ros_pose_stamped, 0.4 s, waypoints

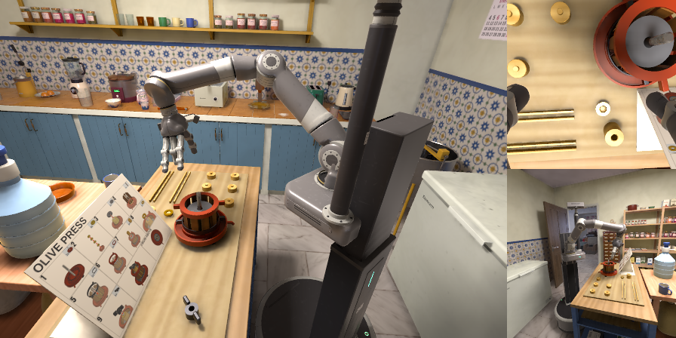R 514 353 286, -21 -16 -96, -67 74 2, 120, tips 0 -76 176, 30 124 157, 0 68 178, -30 124 157. Base. Camera -356 738 758, 66 -56 -49, -63 -77 3
pose: {position: {x: 0.5141, y: 0.3533, z: 0.2861}, orientation: {x: 0.358, y: -0.924, z: 0.038, w: 0.129}}
gripper: {position: 0.1205}
thumb: {thumb_x: 0.0000, thumb_y: -0.0761, thumb_z: 0.1763}
index: {index_x: 0.0303, index_y: 0.1241, index_z: 0.1573}
middle: {middle_x: 0.0000, middle_y: 0.0677, middle_z: 0.1784}
ring: {ring_x: -0.0303, ring_y: 0.1245, ring_z: 0.1571}
base: {forward: 0.0000, left: 0.0000, turn_left: 0.000}

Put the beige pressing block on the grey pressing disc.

pose: {position: {x: 0.5664, y: 0.4082, z: 0.2950}, orientation: {x: 0.077, y: -0.988, z: 0.002, w: 0.131}}
gripper: {position: 0.0934}
thumb: {thumb_x: 0.0000, thumb_y: -0.0636, thumb_z: 0.1763}
index: {index_x: 0.0303, index_y: 0.1244, index_z: 0.1570}
middle: {middle_x: 0.0000, middle_y: 0.0504, middle_z: 0.1784}
ring: {ring_x: -0.0303, ring_y: 0.1251, ring_z: 0.1571}
base: {forward: 0.0002, left: 0.0000, turn_left: 0.000}
